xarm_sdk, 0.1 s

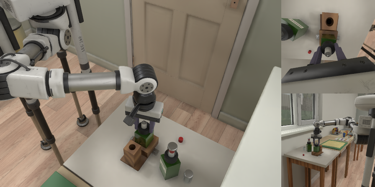R 707 36 117, 0 0 -100, -86 -50 0, 40. Base. Camera 1055 -293 780, -51 47 -72, 68 73 -1
arm.set_servo_cartesian([706.6, 35.9, 116.5, 180.0, 0.2, -59.8])
arm.set_gripper_position(312)
base.move(0.0, 0.0, 0.0)

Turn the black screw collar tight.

arm.set_servo_cartesian([706.6, 34.7, 115.5, 179.9, 0.1, -60.7])
arm.set_gripper_position(406)
base.move(-0.2, -0.2, 0.0)
